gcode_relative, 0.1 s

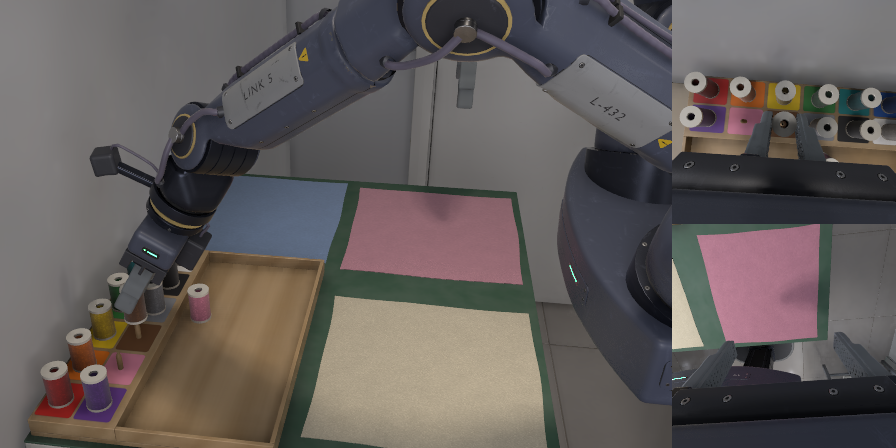R 315 -202 221, 0 0 -100, 0 -100 0, 110. L 678 171 87, 50 0 -87, 0 -100 0, 25. Base. Camera 365 810 570, 11 -86 -50, -99 -13 1

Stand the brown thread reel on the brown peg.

T2 G91 G1 X-0.1 Y0.3 Z-4.5 A0.0 B0.0 C0.0 S22.5
